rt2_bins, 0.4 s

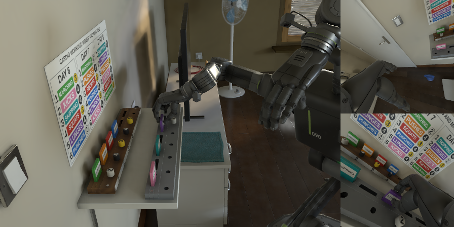R 514 -441 924, 28 -20 -94, 76 -55 35, 10, tips 15 33 124, 24 58 125, 6 58 125, -10 40 66, -21 39 59. L 509 112 1179, 0 0 -100, -100 0 0, 96, tips 15 12 123, 21 -106 124, 4 -106 125, -13 -107 122, -28 -104 102. Base. Camera 1011 503 1501, -44 -77 -46, -85 52 -7

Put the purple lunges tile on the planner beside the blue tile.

0 129 128 145 128 128 128 255 128 130 128 128 124 128 128 126 128 128 128 128 128 128 128 128 128 128 128 128 128 0 128 128 128 128 128 128 128 128 128 128 128 128 128 128 128 128 128 128
